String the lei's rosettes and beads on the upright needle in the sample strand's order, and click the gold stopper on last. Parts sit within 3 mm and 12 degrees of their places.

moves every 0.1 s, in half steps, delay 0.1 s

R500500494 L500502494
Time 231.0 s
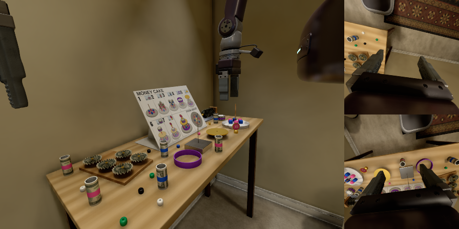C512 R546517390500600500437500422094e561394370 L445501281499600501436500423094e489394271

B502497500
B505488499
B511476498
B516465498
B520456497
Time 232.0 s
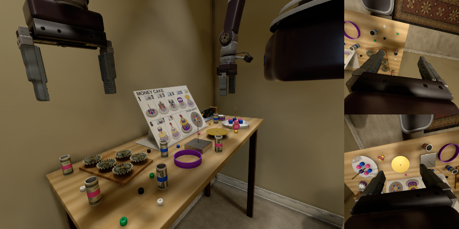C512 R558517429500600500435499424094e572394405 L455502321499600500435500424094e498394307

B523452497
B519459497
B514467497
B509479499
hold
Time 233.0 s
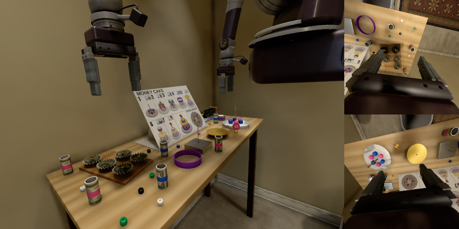C512 R565517452500600500435500424094e582394435 L461502345500600501434500424094e508393337

hold
hold
hold
hold
R505500507500506500500 L502506501500494500460
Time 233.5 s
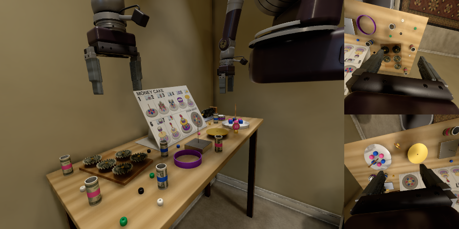C512 R565517453500600500435500424094e582394435 L461502346499600500434500424094e508393337

R511502517500512500500 L505516504500488500460
R516506527500518500500 L503528505498480499460
R520508535498526499500 L503538505497474497465
R522508542498532499500 L503546505498468496500
R524508546500534497500 L505548507497464495500
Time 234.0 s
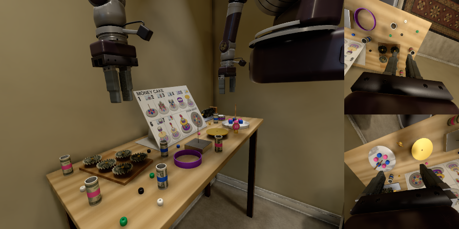C512 R569518460500600499423500436094e583396439 L462509348501600499448500415026e504396338

R527508546497536497500 L505550507495464493500
R527508546497536497500 L505550507496466492500
R525508545497534497500 L505548507498466490500
R525510545497536497500 L506548508498464490500
R524508546496536499500 L506548508499466489500
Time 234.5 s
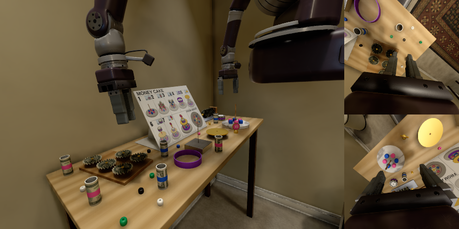C512 R575521472502600495406500465094e587400447 L462523350510599498479500402026e494406342

R524508546496534499500 L506548508499466489500
R525508545496534499500 L506548508500466487500
R525508545494534498500 L505546510500468487500
R524508543493536499500 L505546510502468486500
R524510543494536500500 L505546510502466486500
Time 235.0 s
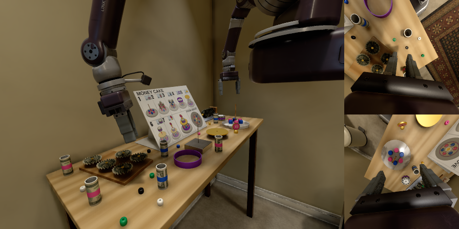C512 R581524485501599489400500497094e592406456 L464536353523597502510500401026e486419343

R524510543494534500500 L505544510504466485500
R524508543494534500500 L505544510506468487500
R522508542493534502500 L504542508506470487500
R521508544493534502500 L504538508506472487500
R520508541493532502500 L504530508506476490500
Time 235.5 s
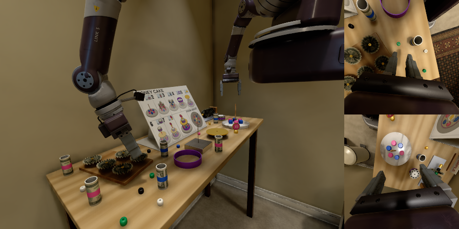C512 R586526497495598483404500529094e598414464 L464549355534593514539500408026e479433341

R519506537495528503500 L503522505505482491500
R515504531495524503500 L503516503505488494500
R512502523496518502500 L502510501503492497500
R508502515499512502500
R505502510499508502500
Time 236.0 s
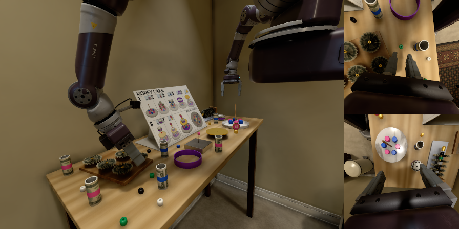C512 R590528506489597479413501550094e603422470 L465554357538590522551500414026e476441339

hold
R503498500502502501500
R501498498
hold
hold
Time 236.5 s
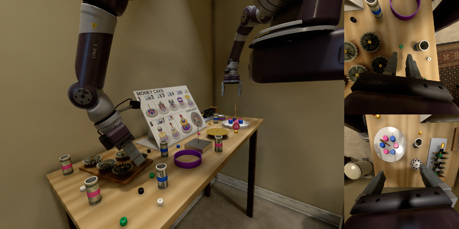C512 R591529507487597480415500552094e604423471 L465554357538590522551500414026e476441339

hold
hold
R503496497
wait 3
L512508505
L525520513
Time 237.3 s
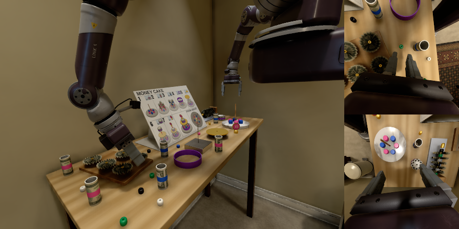C512 R591528507487597480415500552094e604422471 L465554357538590522551500414026e476441339

L537534521
L545544525
L536550520
L522548511
L512538505
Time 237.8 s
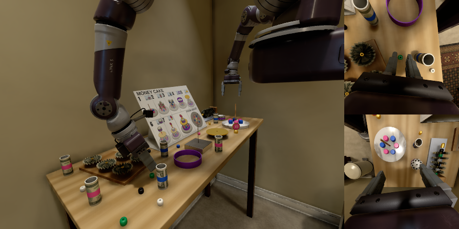C512 R591528507487597480415500552094e604422471 L473564362538590522551499414026e477447344

L504524501
L500510500
hold
L500498497
hold
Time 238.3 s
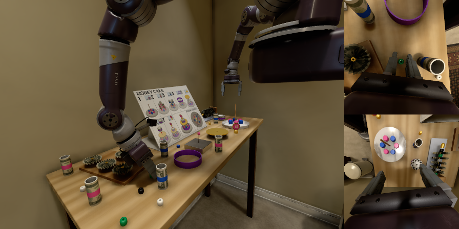C512 R591528507487597480415500552094e604422471 L475570363538590522551500414026e477453345

hold
hold
L501498498500500500486
hold
hold
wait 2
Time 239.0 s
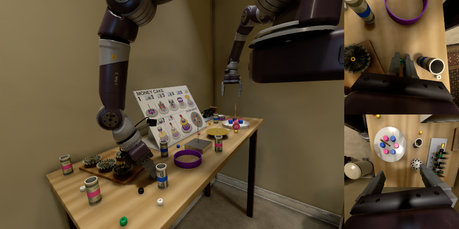C512 R591528507487597480415500552094e604422471 L475570363538590522551500414015e477453344

L501500498502500501496
hold
hold
L501484498
L503466500
L509446508
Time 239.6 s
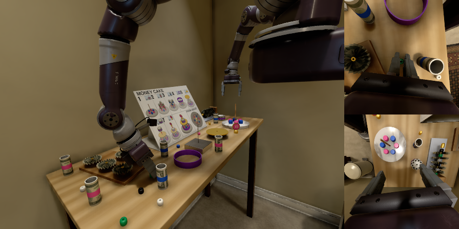C512 R591528507487597480415500552094e604422471 L475569363537590522551500414015e477451344

L520430520
L534426537
L550430553
L558438562
L558442565
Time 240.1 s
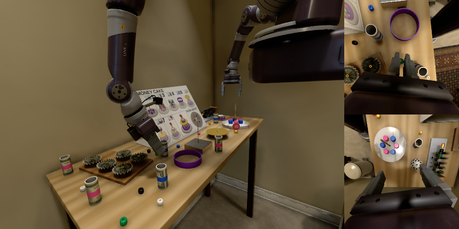C512 R591528507487597480415500552094e604422471 L481552371537590522551500414015e482434350

L560444566
L560446566
L560446566
L560446566
L558448562
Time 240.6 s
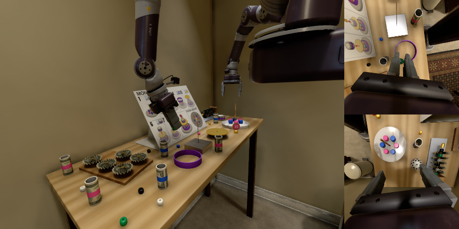C512 R591528507487597480415500552094e604422471 L497537389537590522551500414015e496420363

L550454555
L541462545
L533470536
L523478525
L514486514
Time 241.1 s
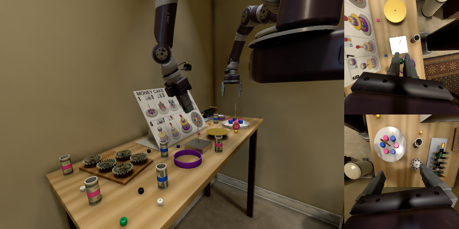C512 R591528507487597479415500552094e604422471 L509526403537590522551500414015e508411369

L506492505
hold
hold
hold
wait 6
L510500506
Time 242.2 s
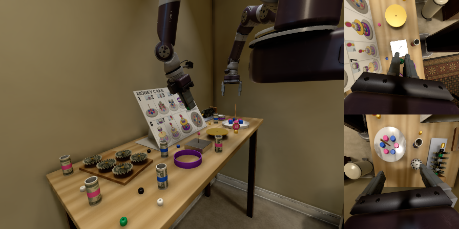C512 R591528507487597479415500552094e604422471 L511525405537590522551500414015e509410370

L522502514
L533504520
L536506522500500500500
L531508519
L522508511
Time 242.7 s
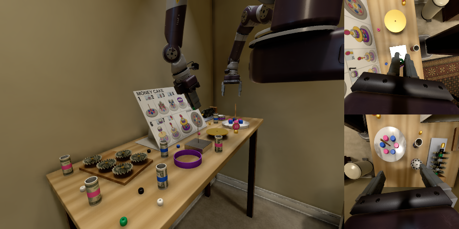C512 R591528507487597480415500552094e604422471 L518526410537590522551500414015e513410374

L512510505
L504510501
L500510497
L500512497
L500512497
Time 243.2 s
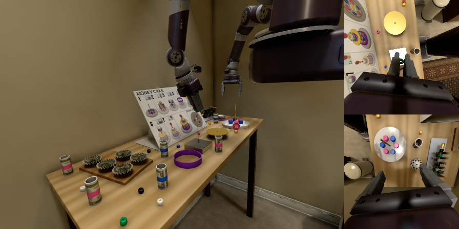C512 R591528507487597480415500552094e604422471 L521529412538590522551500414015e514413376

L500512497
L500516497
L500522497
L501534496
L500544497
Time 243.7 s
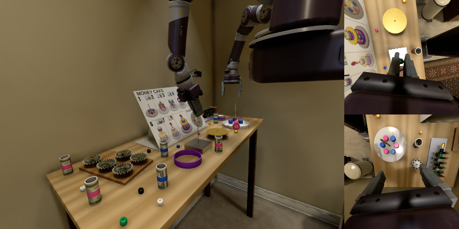C512 R591528507487597480415500552094e604422471 L521534412538590522551500414015e513417378

L500556497
L500566497
L500570497
L500568497
L500560497
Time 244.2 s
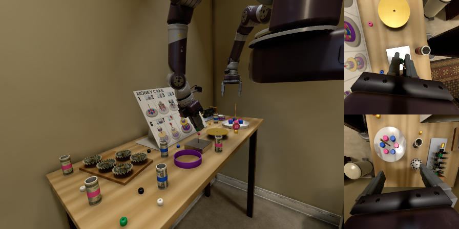C512 R591528507487597480415500552094e604422471 L521551412538590522550499414015e510431382

L500548497
L500534497
L500522497
L500512497
L500506497
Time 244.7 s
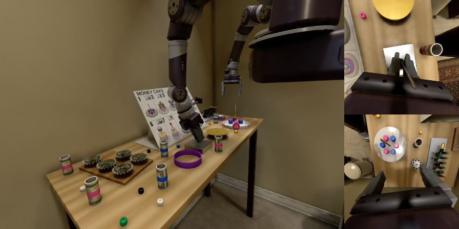C512 R591528507487597480415500552094e604422471 L521562411538590522551500414015e509442384

hold
hold
hold
L501498498500500500511
hold
hold
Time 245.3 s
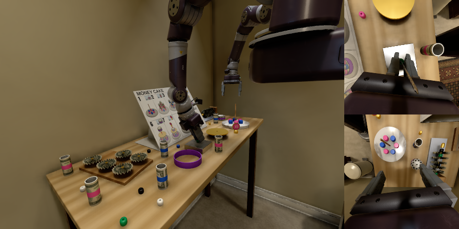C512 R591528507487597479415500552094e604422471 L521563412537590522551500414026e509443384

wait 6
L498498496
hold
hold
L501500498
L500498497500500500540
L495484493500500500540
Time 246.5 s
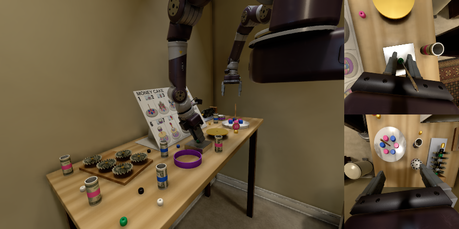C512 R591528507487597479415500552094e604422471 L520563411537590522551500414026e509443384

L486466488500498500539
L476452482500488500500
L465444476500478500500
L452452464500470500500
L441464455500466500500
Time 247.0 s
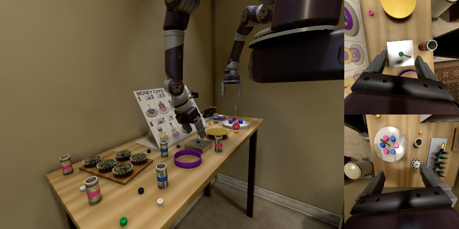C512 R591528507487597479415500552094e604422471 L515554408535590525558500418077e506434379

L435478450500464500500
L433490449500462500500
L431498445500462500500
L431502445500462500500
L431504445500462500500
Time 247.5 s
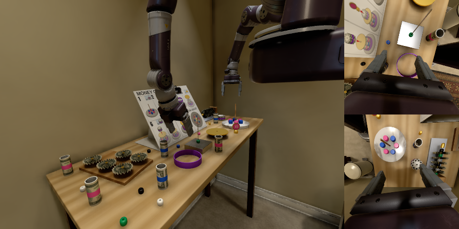C512 R591528507487597479415500552094e604422471 L498548396525590536582500442077e497429364

L430504444500462500500
L431504445499462502500
L431504445499462502500
L430504444500462500500
L428504442500462500500
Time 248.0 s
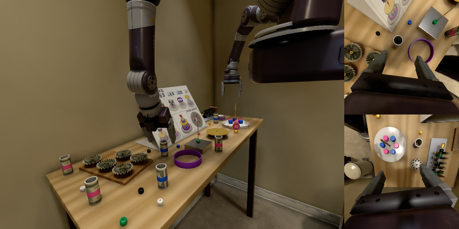C512 R591528507487597479415500552094e604422471 L479549381512590542596500474077e490430350

L431506442497462500500
L430506444499462502500
L434504447499464502500
L439504448499466502500
L448502456499472502500
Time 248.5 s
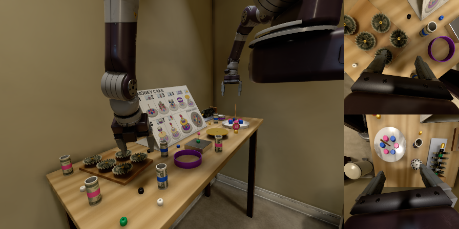C512 R591528507487597480415500552094e604422471 L461551366497590544600500508077e484433337

L459502465500478500500
L472500477500486500500
L483500486499490502500
hold
L500498497
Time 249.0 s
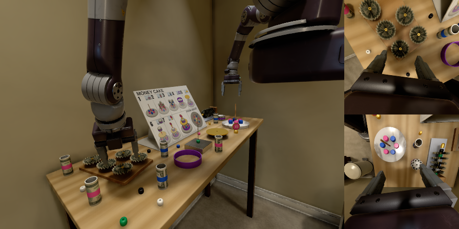C512 R591528507487597480415500552094e604422471 L451552358489590542596500526077e482434332

hold
hold
hold
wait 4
L498508509
L495518519
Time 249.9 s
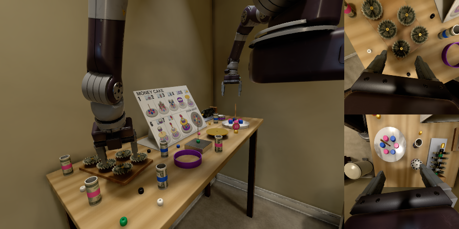C512 R591528507487597480415500552094e604422471 L451552358488590542596500527077e482434332

L492532528
L490542531
L493546523
L497540510
L499528502
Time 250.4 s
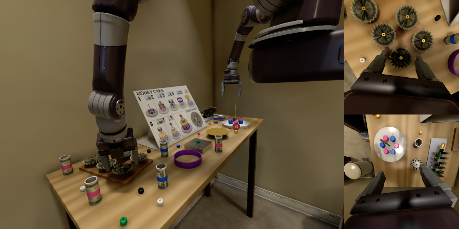C512 R591528507487597480415500552094e604422471 L449562365489590542596500527077e480444337

L501518498
L501508498
hold
hold
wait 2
L501500498500500500486
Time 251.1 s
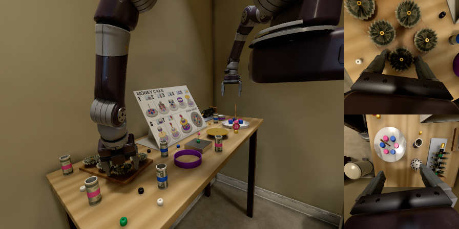C512 R591528507487597480415500552094e604422471 L448566365488590542596500527077e479448337

hold
hold
hold
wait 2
L501482498
L502462501500502500500
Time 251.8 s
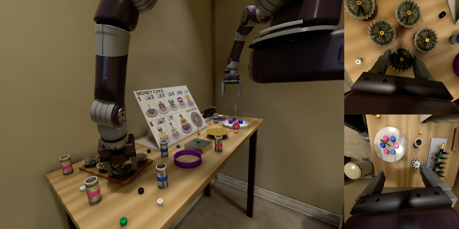C512 R591528507487597480415500552094e604422471 L448566365488590542596500527064e479448337

L503446515500512500500
L504438532500522500500
L506442555501530498500
L508454575501536498500
L509464586500538500500
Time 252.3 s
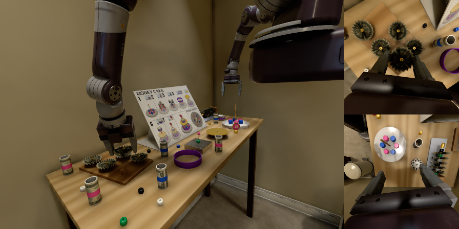C512 R591528507487597480415500552094e604422471 L449552375496590543600500510064e480437341

L512470586500538500500
L524468580501538498500
L542468572501538498500
L560468559503538500500
L575470548503538500500
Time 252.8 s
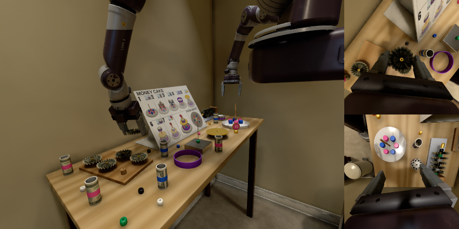C512 R591528507487597480415500552094e604422471 L456543396511590542597500474064e482433356

L584472534500536500500
L589472525500536500500
L591474516501538498500
L592476509501538498500
L594478506501538498500
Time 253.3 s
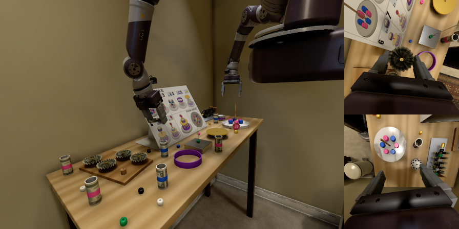C512 R591528507487597479415500552094e604422471 L479536405524590536582501443064e492424365

L595478502501538498500
L591478498500536497500
L583480497500534497500
L569486496501528498500
L554488495501522498500
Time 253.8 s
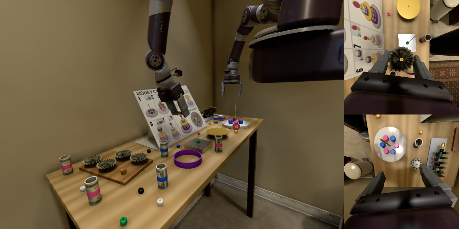C512 R591528507487597479415500552094e604422471 L503531406535590526559500419064e503416370

L538490495498516499500
L525494495498510499500
hold
L504498495
hold
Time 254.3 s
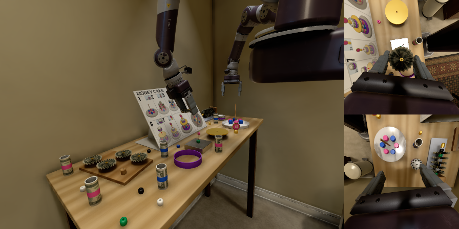C512 R591528507487597479415500552094e604422471 L510530405537590522551500414064e507414372

hold
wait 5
L510500503
L521500510
L532502514
L537504518
